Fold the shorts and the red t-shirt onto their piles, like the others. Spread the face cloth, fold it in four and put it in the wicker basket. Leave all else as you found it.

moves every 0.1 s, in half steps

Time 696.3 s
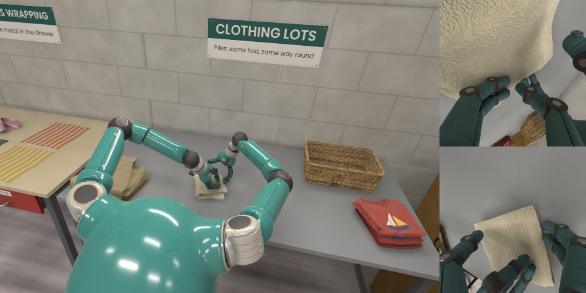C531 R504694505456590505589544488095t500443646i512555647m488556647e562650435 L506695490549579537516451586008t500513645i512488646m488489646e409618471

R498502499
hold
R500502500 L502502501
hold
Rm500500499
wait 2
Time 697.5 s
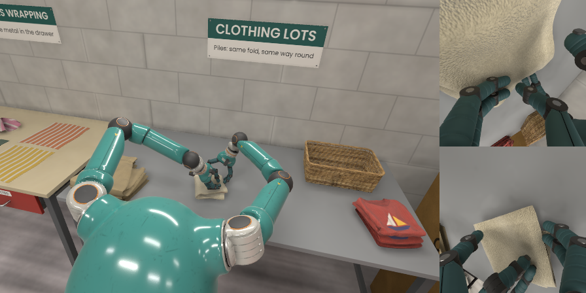C531 R504694505456590505589544488095t500443646i512555647m488556646e562650435 L506696489549579537516451586007t500513645i512488646m488489646e409619471

L501502489
L500502487i500499501
L500502485
L500500487
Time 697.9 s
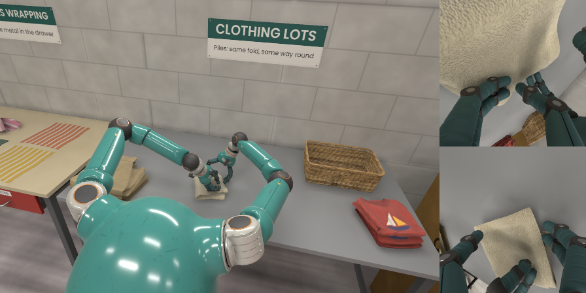C531 R504694505456590505589544488095t500443646i512555647m488556646e562650435 L506696486549579537516451585007t500513645i512489646m488489646e409619472

L499502488i500498501
L501502489i500497501
Rm500500501 L501502489
L500502491
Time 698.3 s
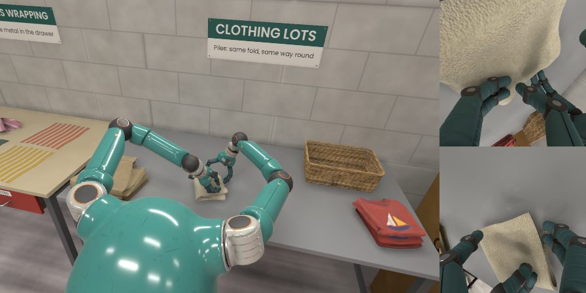C531 R504694505456590505589544488095t500443646i512555647m488556646e562650435 L506696484549579537516451585007t500513645i512490646m488489646e410619472

L501502494i500496501
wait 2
Li500496501
hold
Li500495501
R500496500m500501499 L499494497t500508500i500486501m500491500
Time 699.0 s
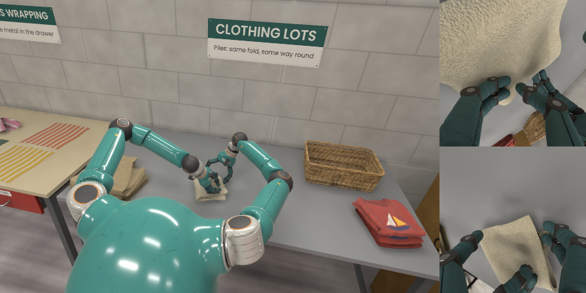C531 R504694505456590505589544488095t500443646i512555647m488555647e562650435 L506696483549579537516451585007t500513645i512489646m488489646e410619472

R503486499 L495480496t500517500i500475500m500483500
R505476498 L493464492t500521500i500467499m500478500
R508470497501498498500 L485454489498498504500t500516500i500471498
R506468496501498494500 L476452485497496507500i500488499e488452483
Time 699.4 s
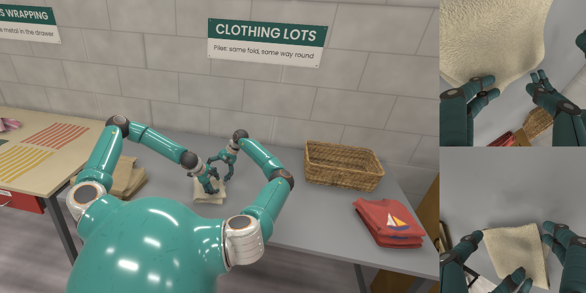C531 R505690504457590505589544489095t500443646i512555647m488556646e563648435 L504690481548580536516451586050t500532646i512460646m488470647e407615470

R503470497501496489500 L465454484497496512500i500503500
R502474495501496487500 L457458483495496515500i500510501
R501476494501496489500 L448462483494494517500
R500480491501496489500 L445468486494494517500
